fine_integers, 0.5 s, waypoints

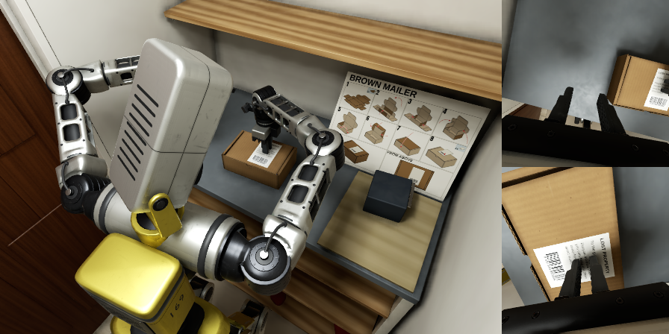R 528 -22 87, 3 0 -100, 100 -8 3, 15. L 502 211 196, 21 -2 -98, -8 -100 0, 40. Base. Camera -193 -334 838, 60 32 -73, 41 -91 -5
52845,-2177,8671,22921,21174,301,1503,50152,21057,19643,31144,-1221,3253,4000,0,0,0

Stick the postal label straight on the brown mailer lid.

52870,-2195,9526,22862,21263,288,8064,50230,21041,19609,31137,-1220,3232,4000,7,2,0
